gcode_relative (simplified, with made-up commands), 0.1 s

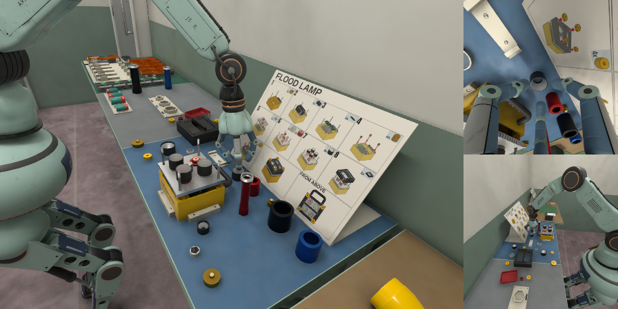R 471 -325 58, 7 -16 -99, 49 -86 17, 43, tips 0 -30 146, 26 15 146, -26 15 146. Base. Camera 124 -820 459, 46 71 -53, 85 -52 5

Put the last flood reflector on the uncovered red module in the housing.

G91 G1 X-1.1 Y-1.9 Z-8.0 A-1.0 B-0.5 C0.0 S42.8
